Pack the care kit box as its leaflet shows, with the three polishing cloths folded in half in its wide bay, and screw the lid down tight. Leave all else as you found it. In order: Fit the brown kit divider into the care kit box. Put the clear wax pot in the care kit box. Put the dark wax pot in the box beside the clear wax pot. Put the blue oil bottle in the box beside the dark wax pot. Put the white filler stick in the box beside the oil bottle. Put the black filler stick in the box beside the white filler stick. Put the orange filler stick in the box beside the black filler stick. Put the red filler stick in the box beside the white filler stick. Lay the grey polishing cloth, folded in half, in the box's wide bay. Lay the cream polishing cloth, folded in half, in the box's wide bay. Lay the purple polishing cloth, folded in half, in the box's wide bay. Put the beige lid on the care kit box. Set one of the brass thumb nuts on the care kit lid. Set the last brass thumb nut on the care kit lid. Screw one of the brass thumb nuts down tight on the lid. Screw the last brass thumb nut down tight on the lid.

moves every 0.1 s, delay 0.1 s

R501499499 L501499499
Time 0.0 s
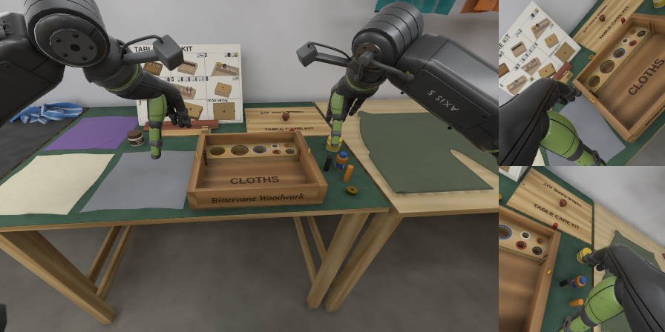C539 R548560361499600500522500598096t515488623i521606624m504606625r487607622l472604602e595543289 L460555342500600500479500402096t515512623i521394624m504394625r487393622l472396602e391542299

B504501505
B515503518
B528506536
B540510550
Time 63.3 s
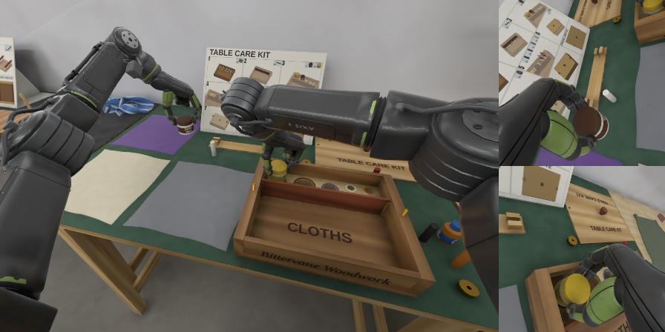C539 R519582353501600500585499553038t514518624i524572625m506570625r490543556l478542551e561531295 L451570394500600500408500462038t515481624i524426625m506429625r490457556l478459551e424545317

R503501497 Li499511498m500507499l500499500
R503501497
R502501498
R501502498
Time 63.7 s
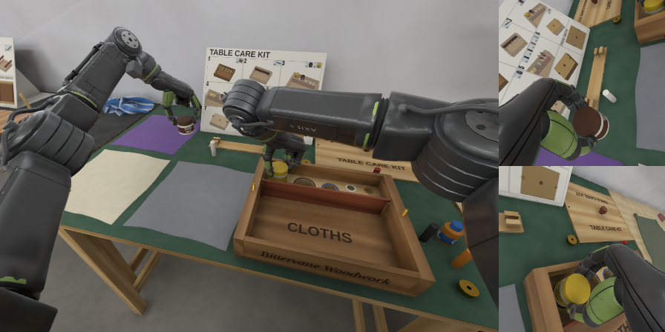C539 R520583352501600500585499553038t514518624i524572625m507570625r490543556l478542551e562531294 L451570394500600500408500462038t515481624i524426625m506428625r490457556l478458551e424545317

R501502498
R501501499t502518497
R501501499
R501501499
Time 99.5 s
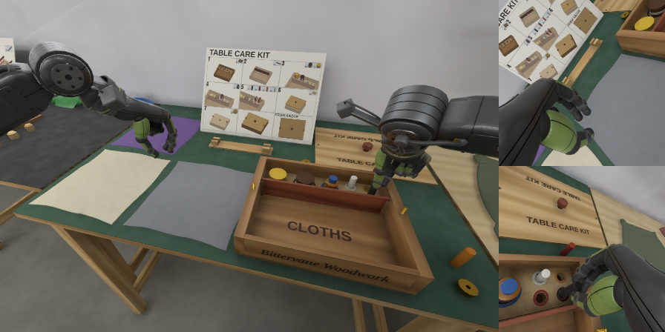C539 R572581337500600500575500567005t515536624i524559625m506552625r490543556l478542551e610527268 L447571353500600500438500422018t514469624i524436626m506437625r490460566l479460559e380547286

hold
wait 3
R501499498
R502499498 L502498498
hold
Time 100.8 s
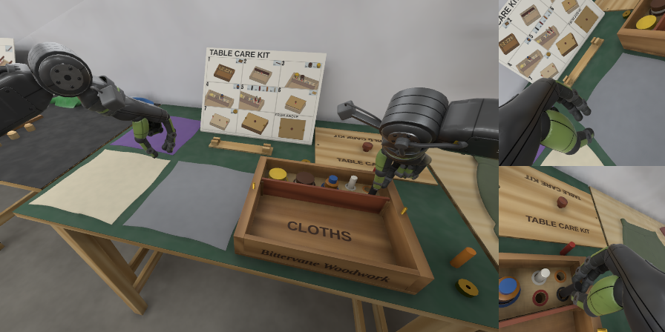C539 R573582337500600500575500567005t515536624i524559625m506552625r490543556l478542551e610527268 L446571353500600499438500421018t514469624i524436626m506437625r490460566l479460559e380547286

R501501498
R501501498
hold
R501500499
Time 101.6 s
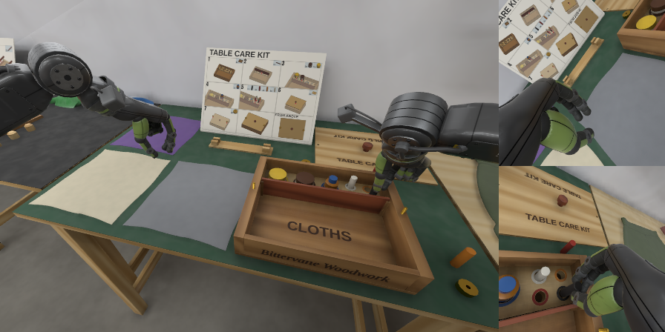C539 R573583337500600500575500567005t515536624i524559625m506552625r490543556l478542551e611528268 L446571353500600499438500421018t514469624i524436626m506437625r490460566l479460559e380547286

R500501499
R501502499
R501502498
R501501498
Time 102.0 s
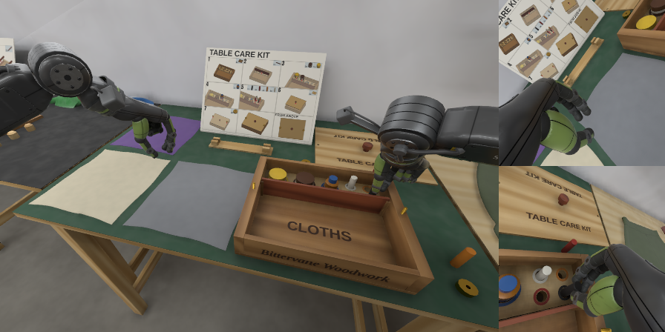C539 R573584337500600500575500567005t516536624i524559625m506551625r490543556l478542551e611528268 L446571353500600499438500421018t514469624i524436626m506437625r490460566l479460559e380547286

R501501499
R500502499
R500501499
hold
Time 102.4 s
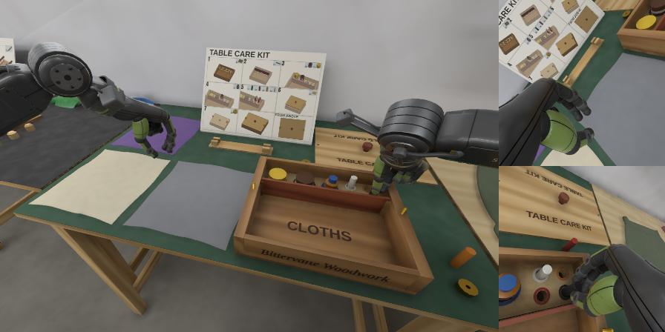C539 R573585337500600500575500567005t516536624i524559625m506551625r490543556l478542551e611529268 L446571353500600499438500421018t514469624i524436626m506437625r490460566l479460559e380547286

hold
Rt501504499i499496499
Rt500501500i500499500
Rt500498500i500502500m500502500
Rt500496500i500504500m500504500
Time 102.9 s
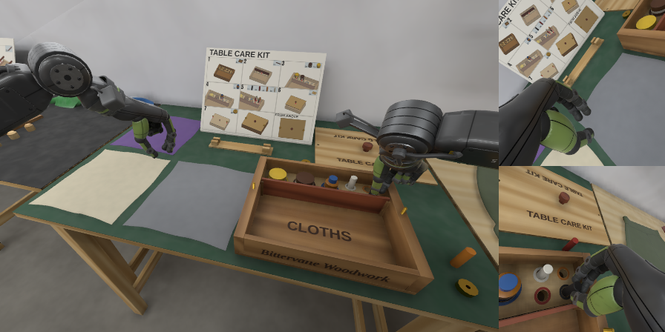C539 R573586337500600500575500567006t515535624i524560626m506551625r490543556l478542551e611529268 L446571353500600499438500421018t514469624i524436626m506437625r490460566l479460559e380547286

Rt500494500i500505500m500512500r500499502l500499501
Ri499504500l501498503
Ri499500500m500510501r500498506l501498506
Rm500508501r500499504l500500504
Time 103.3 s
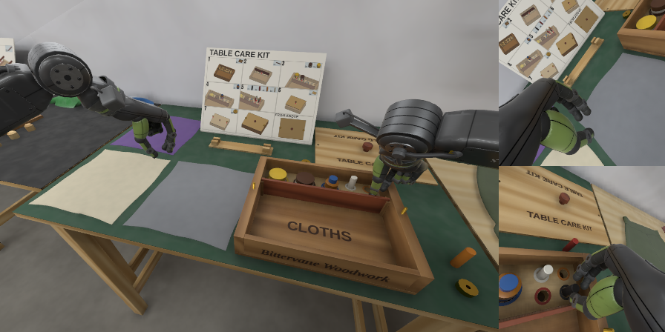C539 R573585337500600500575500567015t516532624i524565626m506559624r490542558l478540553e611529268 L446571353500600499438500421018t514469624i524436626m506437625r490460566l479460559e380547286

Rt499496501m500507502l500499502
Rt499495501m500507502r500500502l500500502
Rm500507503
Rt498495501r500500502
Rt498494501m500507503r500500502l501500502
Rm499507503r500500502
Rm499507503r500500502
R503499498t498492501i500501500m499509503l500499501
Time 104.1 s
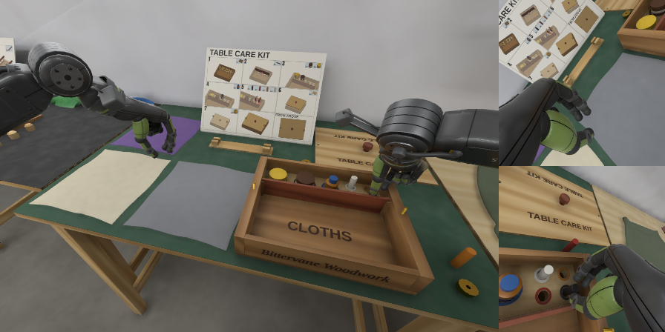C539 R573585337500600500575500567017t516531624i523564626m506562625r490541565l479540559e611529268 L447571353500600499438500421018t514469624i524436626m506437625r490460566l479460559e380547286

R503495498500503500500t498491500m500510502
R503488498500506500500e494490501
R502479498500508500500t498493500
R503471496500511500500t500500501m500504501
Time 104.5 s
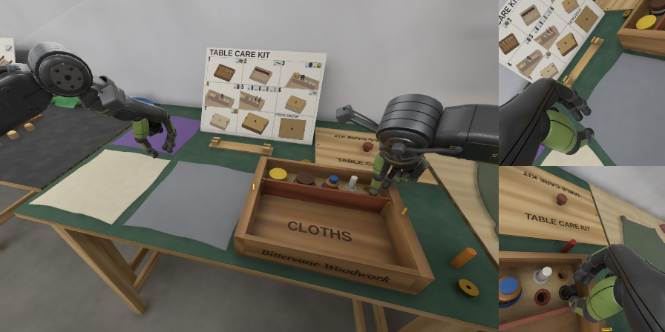C539 R573583337500600500577500564026t514525624i523564626m506568626r490541566l479539560e610527268 L447571353500600499438500421018t514469624i524436626m506437625r490460566l479460559e380547286

R506470492500512500500t501505500m500495499
R511476485500513500500t501506500m500493499
R517487478500513500500
R520494474500513500500t501502500m500497499e508489482
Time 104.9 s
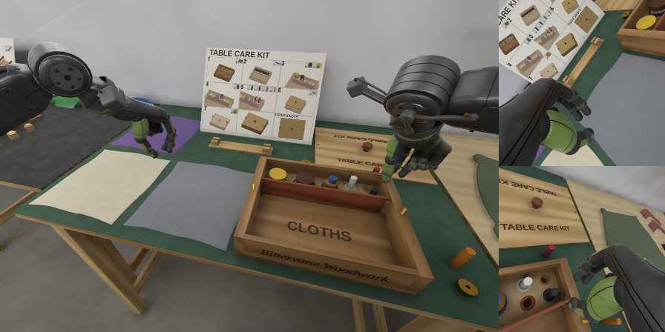C539 R575572334500600500587500549025t514526625i523564626m506568626r490541566l479539560e608521267 L446571353500600499438500421018t514469624i524436626m506437625r490460566l479460559e380547285

R522498473500513500500e505483478
R521499473500513500500e505485478
R520500473499513500500
R520500473499513500500
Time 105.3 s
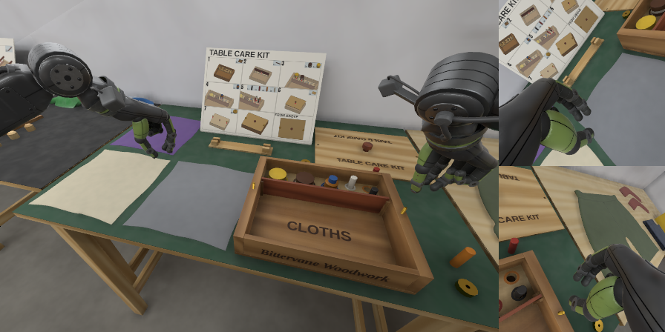C539 R584570322500600500595500531021t515528625i523564626m506565625r490541566l479539560e612516258 L446571353500600499438500421018t514469624i524436626m506437625r490460566l479460559e380547286

R521501473500513500500
R522500473500513499500e511501480
R522499472499513499500e507495478
R519502474499512500500e507498480
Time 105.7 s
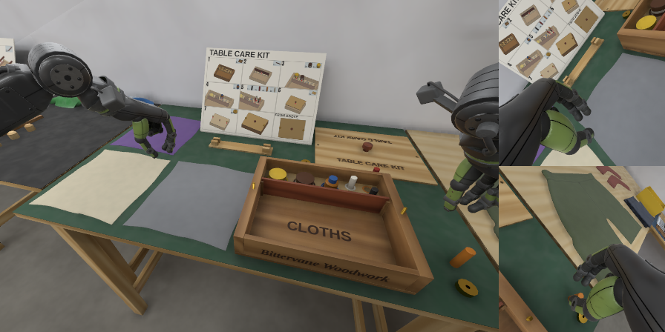C539 R593571311500600500599500511021t515528625i523564626m506565625r490541566l479539560e617517249 L446571353500600499438500421018t514469624i524436626m506437625r490460566l479460559e380547286

R517509477500511500500e510506484
R513515483500508500500
R507519491
R502518498
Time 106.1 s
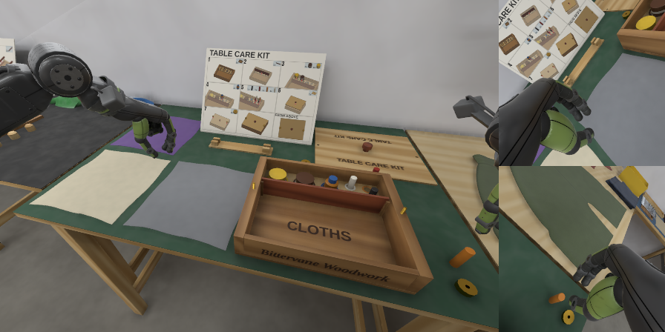C539 R601575301500600500600500495021t515528625i523564626m506565625r490541566l479539560e621519242 L446571353500600500438500421018t514469624i524436626m506437625r490460566l479460559e380547286

R500513500
R500507500
R500502499 L500499499
R500500499
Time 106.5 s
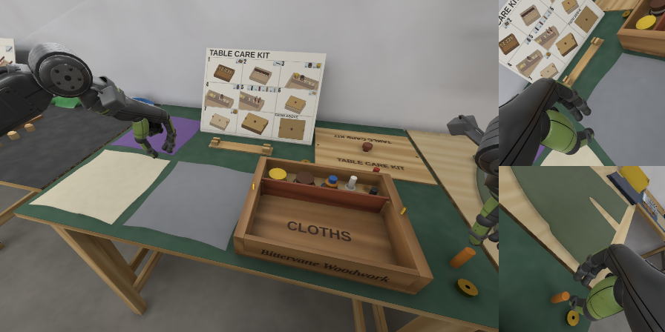C539 R601581301500600500600500494021t515528625i523564626m506565625r490541566l479539560e622521243 L446571353500600499438500421018t514469624i524436626m506437625r490460566l479460559e380547286

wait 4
R500499500
hold
hold
R500500499t500499500i500502500m500502500
R499502499
R498504499
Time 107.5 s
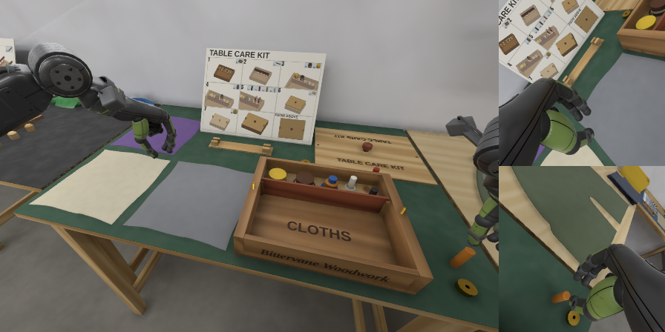C539 R601581301500600500600500494022t515528625i523565626m506566625r490541566l479539560e622521243 L446571353500600500438500421018t514469624i524436626m506437625r490460566l479460559e380547286

R498504499t500499500
R498504499
R498505499
R499505499
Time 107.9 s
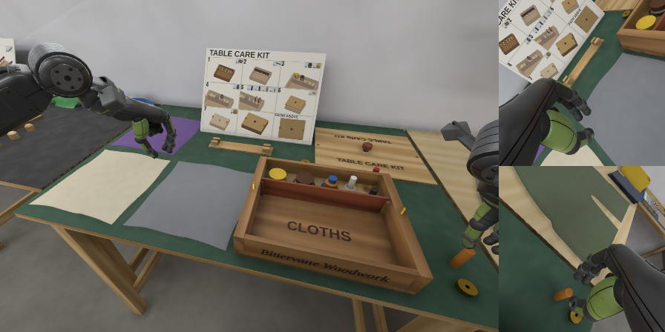C539 R600584301500600500600500494024t515527625i523566626m506567625r490541566l479539560e622522244 L446571353500600500438500421018t514469624i524436626m506437625r490460566l479460559e380547286

R499504499
R499504499
R499505500
R500505500
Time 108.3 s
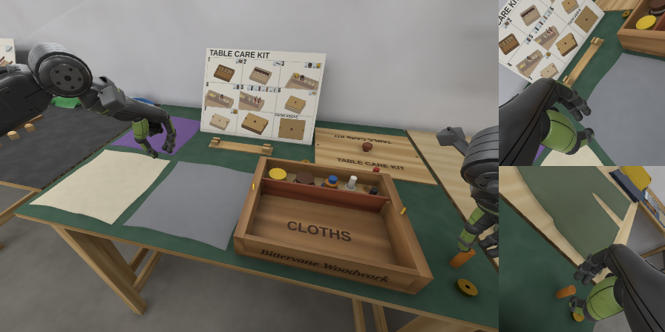C539 R599586300500600500600500494025t515527625i523566626m506567625r490541566l479539560e622522245 L446571353500600500438500421018t514469624i524436626m506437625r490460566l479460559e380547286

R500505499
R500505499
R500505499
R500505499
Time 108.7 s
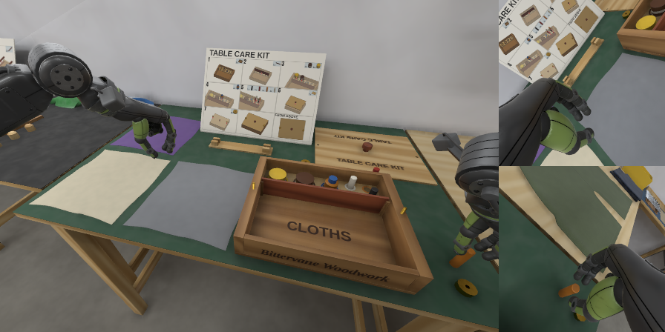C539 R599588301500600500600500494025t515527625i523566626m506567625r490541566l479539560e622523246 L446571353500600500438500421018t514469624i524436626m506437625r490460566l479460559e380547286

R500505499
R501504499
hold
hold
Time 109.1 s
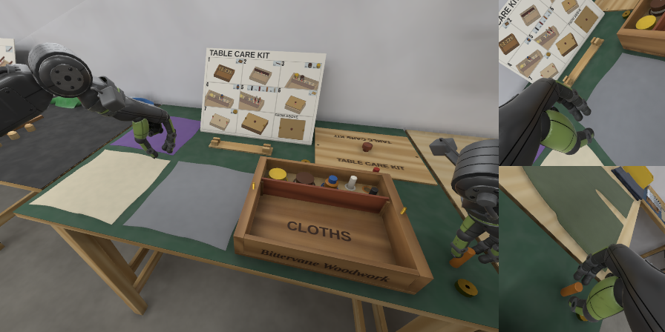C539 R599591300500600500600500494025t515527625i523566626m506567625r490541566l479539560e622524246 L446571353500600500438500421018t514469624i524436626m506437625r490460566l479460559e380547286

R500499500
hold
Rt500506500i500494500m500495500
hold
Ri500493500m500495500
Rt500505500i500493500m500495500
Rt500505500i500493500m500495500
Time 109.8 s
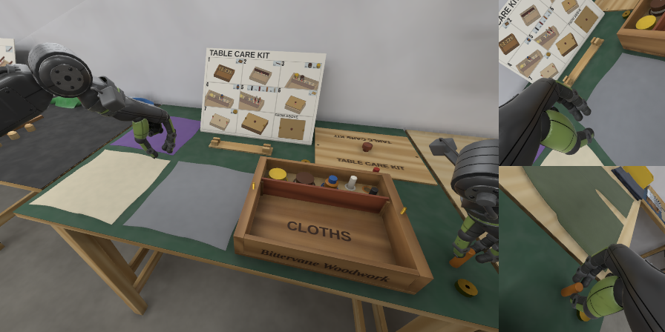C539 R599591301500600500600500494014t515532625i524561626m506562625r490541566l479539560e622524246 L446571353500600500438500421018t514469624i524436626m506437625r490460566l479460559e380547286

Rt500501500i500498499m500495500
Rm500495500
Rt501500499m500495500
Rm500495500
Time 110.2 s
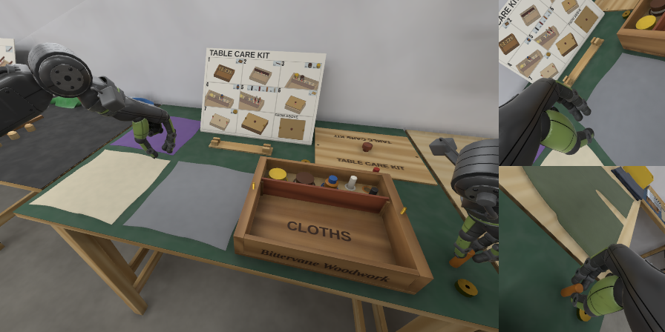C539 R599591301500600500600500494010t514533625i524558626m506556625r490541566l479539560e622524246 L446571353500600500438500421018t514469624i524436626m506437625r490460566l479460559e380547286

Rt500505498i500498499m500499499
Rt500510497i499496499m500499498r500500498l500501498
Rt500510498r500500497l501500497
Rt500508499
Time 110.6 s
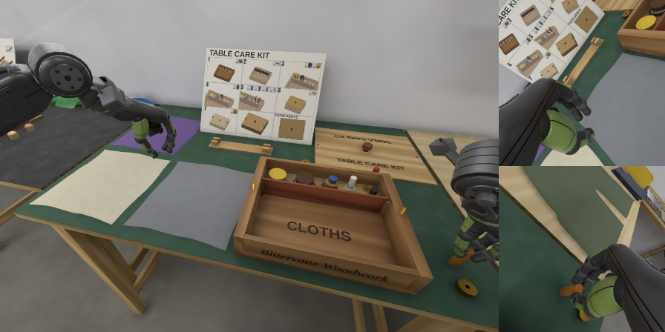C539 R599591301500600500600500494008t515533624i524558625m506554625r490541565l478539560e622524246 L446571353500600500438500421018t514469624i524436626m506437625r490460566l479460559e380547286

Rt501506499m500497499r500500497l501500497
Rr500500497
Ri499495498l500500498
Rt500507498r500501497l500501498
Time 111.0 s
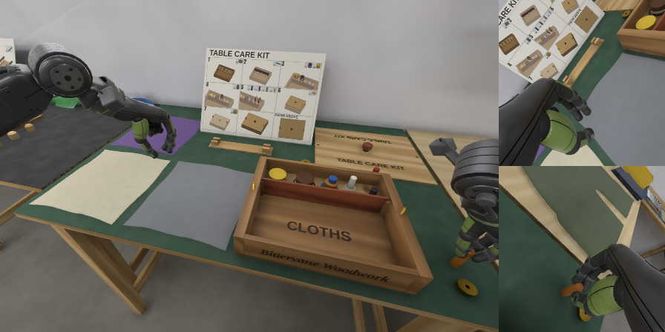C539 R599591301500600500600500494007t515535625i524559626m506555625r490540561l479539556e622524246 L446571353500600500438500421018t514469624i524436626m506437625r490460566l479460559e380547286

hold
Rl500501498
R500497499r499501498
R500493499t501508498l500501498
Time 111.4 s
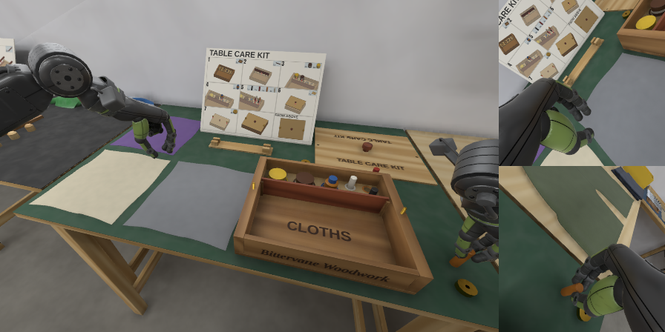C539 R599591301500600500600500494007t514534625i524558625m506555625r491541559l479540554e622524246 L446571353500600500438500421018t514469624i524436626m506437625r490460566l479460559e380547286

R500487499e499493495
R500480499i499495499r500501499e497490494
R500473499 Le500497499
R500467500m500496498
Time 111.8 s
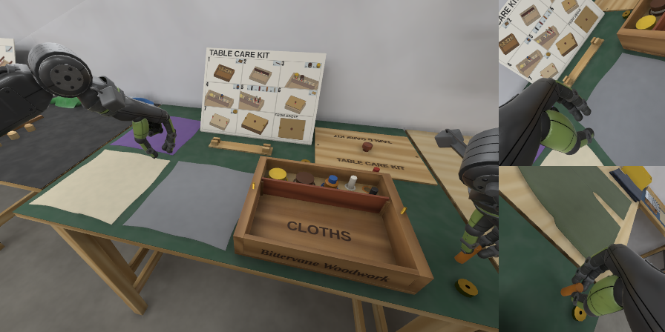C539 R599585300500600500600500494007t514535625i524558625m506555625r490542557l478541552e621522245 L446571353500600499438500421018t514469624i524436626m506437625r490460566l479460559e380547286

R499465502501500500500i499494498
R497467507t501509498
R492473514r500500499l500501499
R487485523
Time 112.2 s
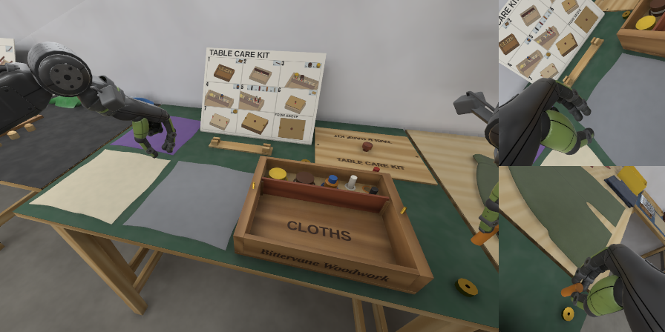C539 R599570302500600501600500494007t514534625i524558626m506555625r490543557l478541552e619517243 L446571353500600500438500421018t514469624i524436626m506437625r490460566l479460559e380546285

R484494529
R483498531e478490529
R483499531
R484499530
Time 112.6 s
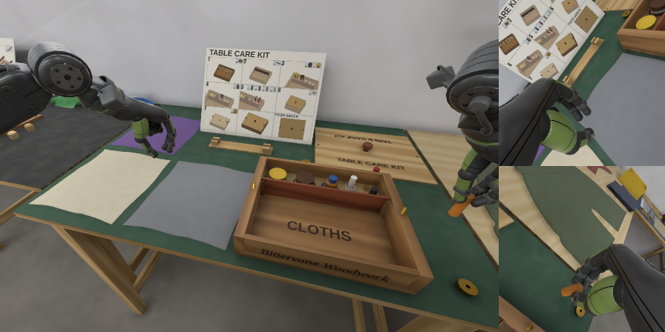C539 R592566314500600500600500494007t514535625i524558626m507555625r490543556l478542551e611512254 L446571353500600499438500421018t514469624i524436626m506437625r490460566l479460559e380546285

R483499531
R483499530
R483499530
R483499530
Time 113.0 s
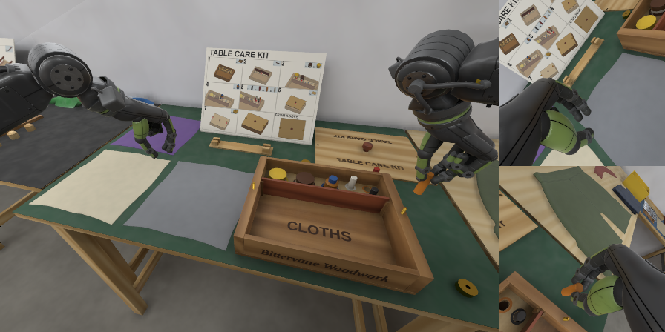C539 R584567328500600500600500494007t514535625i524558626m507555625r490543556l478542551e601511266 L446571353500600499438500421018t514469624i524436626m506437625r490460566l479460559e380546285

R484501529
R485505528
R488512523
R493521513
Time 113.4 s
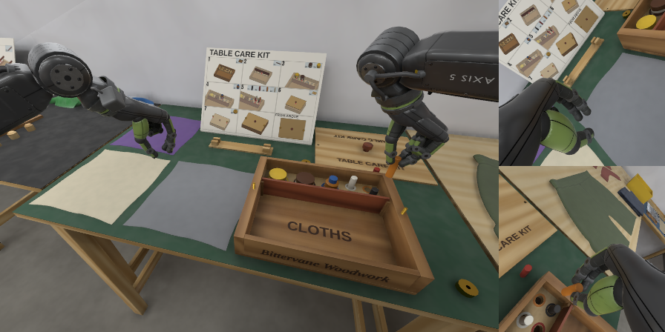C539 R577568341500600500600500494007t514535625i524558626m507555625r490543556l478542551e590514277 L446571353500600499438500421018t514469624i524436626m506437625r490460566l479460559e380546285

R498525505
R500523500
R501517499
R501511499
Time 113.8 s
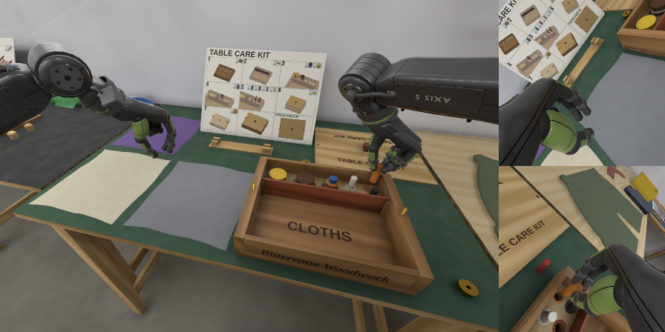C539 R574578345500600500600500495007t514535625i524558626m507555625r490543556l478542551e588519282 L447571353500600499438500421018t514469624i524436626m506437625r490460566l479460559e380546285

R501506499
hold
hold
hold
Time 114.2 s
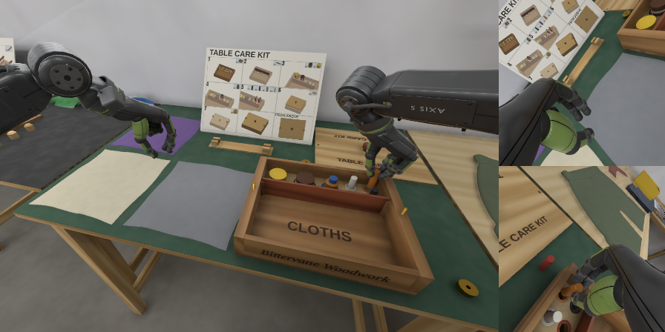C539 R575581345500600500600500494007t514535625i524558626m507555625r490543556l478542551e589521282 L446571353500600499438500421018t514469624i524436626m506437625r490460566l479460559e380546285

hold
hold
R501499498
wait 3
R500500499
R499501499
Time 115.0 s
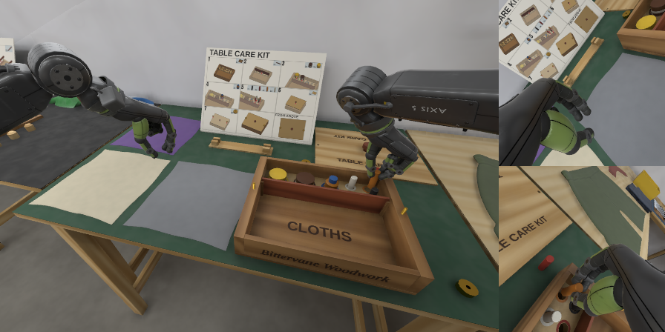C539 R575581345500600500600500494007t514535625i524558626m507555625r490543556l478542551e589521282 L446571353500600499438500421018t514469624i524436626m506437625r490460566l479460559e380546285

R498502498
R499502498
R500502499
R500502499e497498500
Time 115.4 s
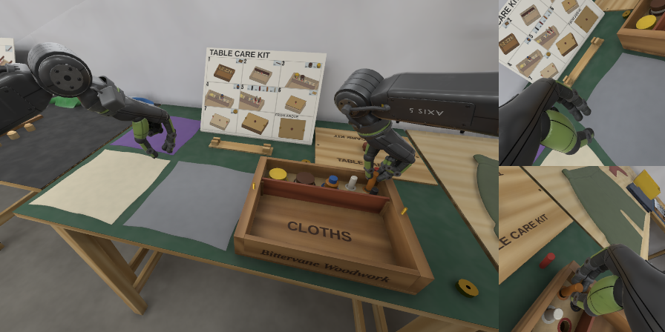C539 R574583345500600500600500495007t514535625i524558626m507555625r490543556l478542551e589521282 L446571353500600499438500421018t514469624i524436626m506437625r490460566l479460559e380546285

hold
R501500499
R501501499
R501502499
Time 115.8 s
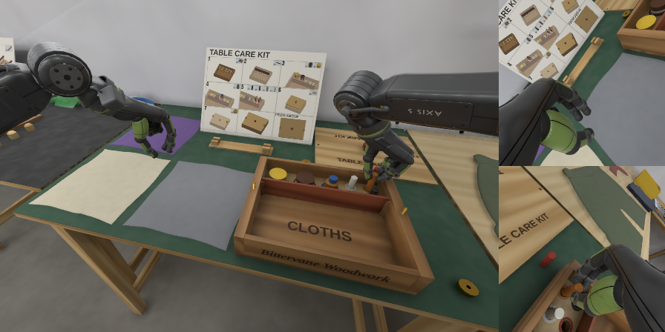C539 R574583345500600500600500494007t514535625i524558626m507555625r490543556l478542551e588520282 L446571353501600499438500421018t514469624i524436626m506437625r490460566l479460559e380546285

R501502499
R501501499
R501501499t502509497m499497499
R501501499
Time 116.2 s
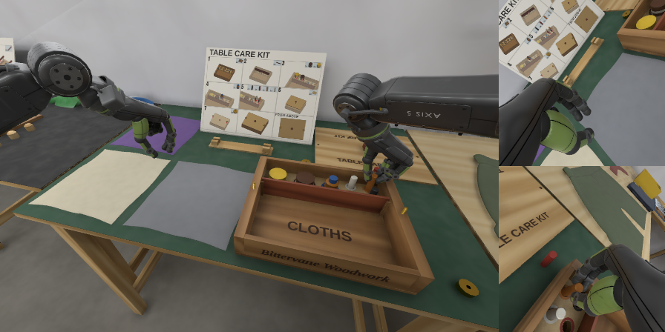C539 R574584345500600500600500494007t514535625i524558626m507555625r490543556l478542551e588521283 L446571353500600499438500421018t514469624i524436626m506437625r490460566l479460559e380546285

R501501499
R500501499
R500501498
hold
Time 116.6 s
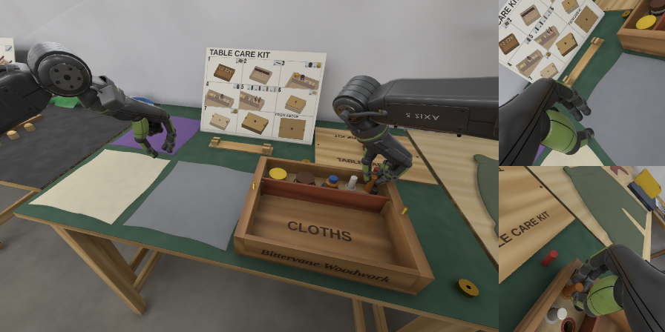C539 R574585345500600500600500494006t515535624i524558626m506554625r490543556l478542551e588521283 L446571353500600499438500421018t514469624i524436626m506437625r490460566l479460559e380546285

R501499499
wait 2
Rt501505499i499496499m500499500
Rt500501500i500499500m500499500
Rt500498500i500502500m500502500
